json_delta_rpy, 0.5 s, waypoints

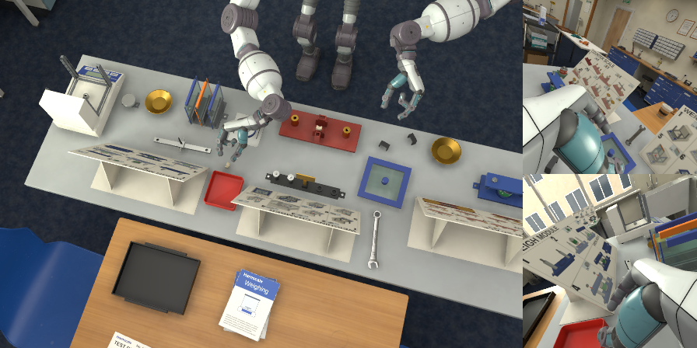R 964 -166 102, 80 -11 -59, -18 -98 -5, 16, tips 21 32 153, 23 84 154, 8 54 93. L 711 368 249, 75 -33 -58, -41 -91 0, 27, tips 21 -25 153, 22 -91 155, 9 -54 92. Base. Camera 1622 269 1933, -32 -15 -94, -28 96 -6

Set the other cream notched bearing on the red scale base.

{"right": {"position": {"x": 3.0, "y": -3.6, "z": -52.2}, "rotation": {"roll": -0.4, "pitch": -0.9, "yaw": -3.9}, "thumb": {"thumb_x": -0.1, "thumb_y": 0.1, "thumb_z": -0.5}, "index": {"index_x": -0.2, "index_y": 0.3, "index_z": 0.0}, "middle": {"middle_x": -0.1, "middle_y": -0.1, "middle_z": 0.0}}, "left": {"position": {"x": 0.0, "y": -0.1, "z": -0.2}, "rotation": {"roll": -0.1, "pitch": 0.0, "yaw": -0.1}, "thumb": {"thumb_x": -0.1, "thumb_y": -0.1, "thumb_z": 0.0}, "index": {"index_x": 0.0, "index_y": 0.6, "index_z": -0.1}, "middle": {"middle_x": 0.0, "middle_y": 0.0, "middle_z": -0.2}}}
